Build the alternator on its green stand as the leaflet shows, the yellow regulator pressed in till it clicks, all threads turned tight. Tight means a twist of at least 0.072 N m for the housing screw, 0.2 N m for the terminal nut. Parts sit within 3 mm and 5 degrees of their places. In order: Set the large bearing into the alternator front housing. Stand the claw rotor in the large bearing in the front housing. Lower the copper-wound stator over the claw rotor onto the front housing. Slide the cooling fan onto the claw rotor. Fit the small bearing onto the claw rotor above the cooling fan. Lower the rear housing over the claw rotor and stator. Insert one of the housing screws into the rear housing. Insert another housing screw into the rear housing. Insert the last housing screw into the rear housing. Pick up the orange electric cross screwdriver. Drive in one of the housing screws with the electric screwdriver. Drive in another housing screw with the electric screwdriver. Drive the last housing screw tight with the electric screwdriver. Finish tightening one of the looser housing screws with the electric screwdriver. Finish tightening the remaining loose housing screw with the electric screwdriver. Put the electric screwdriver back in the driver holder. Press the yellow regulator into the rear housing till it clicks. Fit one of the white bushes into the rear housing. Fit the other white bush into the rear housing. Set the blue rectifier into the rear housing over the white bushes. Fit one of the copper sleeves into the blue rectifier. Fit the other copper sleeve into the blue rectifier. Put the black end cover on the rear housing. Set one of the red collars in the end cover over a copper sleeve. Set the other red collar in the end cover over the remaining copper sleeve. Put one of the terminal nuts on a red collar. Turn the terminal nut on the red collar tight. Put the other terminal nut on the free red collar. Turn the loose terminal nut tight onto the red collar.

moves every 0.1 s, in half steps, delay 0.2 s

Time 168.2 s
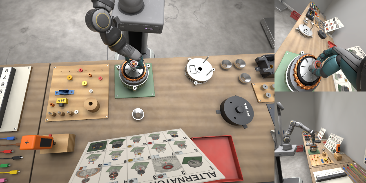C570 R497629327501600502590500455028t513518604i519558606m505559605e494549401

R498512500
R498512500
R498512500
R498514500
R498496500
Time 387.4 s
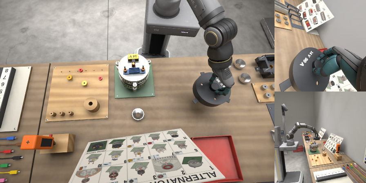C570 R571625301500600500559500420024t513521605i520557605m505558605e517560387

R354440547500444498500
R352444548502444500500
R352446548502444500500
R350450548502444500500
R350456548502444500500
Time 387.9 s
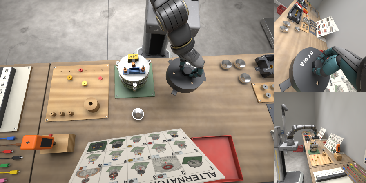C570 R542612311500600499586500449024t513521605i520557605m505558605e496569397

R352464548502444500500
R358476547502446500500
R373496542500452500500
R395516536500460500500e492536477
R431544524502472500500
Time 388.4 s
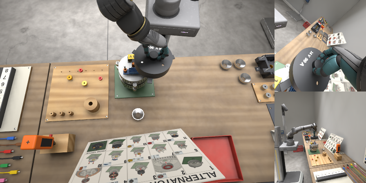C570 R511603321500600500599500487024t513521605i520557605m505558605e491576397

R462562513
R485566505502494502500
R494554501
R498532500
hold
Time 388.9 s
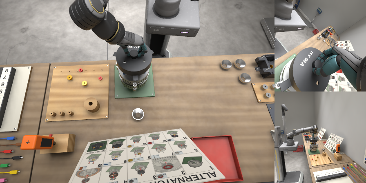C570 R497612326500600500600500506024t513521605i520557606m505558605e488582395

hold
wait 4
R502498500
hold
hold
hold
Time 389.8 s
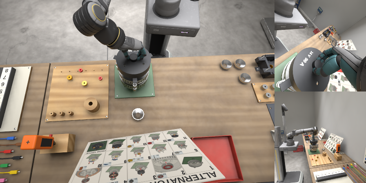C570 R496616326500600500600500506024t513521605i520557606m505558605e487584396

R498502502502502500500
R499506504504502499500
hold
hold
R500500500
hold
